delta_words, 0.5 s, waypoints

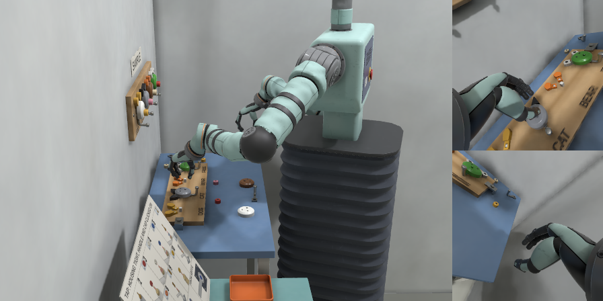R 75 704 1998, 0 100 0, -94 0 33, 31, tips 12 17 104, 20 61 105, 5 61 105. L -141 715 1595, 5 96 26, 95 4 -31, 26, tips 13 -20 104, 20 -59 105, 5 -59 105. Base. Camera 1639, 0 37 93, 100 1 0

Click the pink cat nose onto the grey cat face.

R right 0t500499500i500500500m500500500 L left 3 down 10 away 2 tipnear 17 cw 2 tipright 12 open 11t500506500i500494500m500495500 B500500500
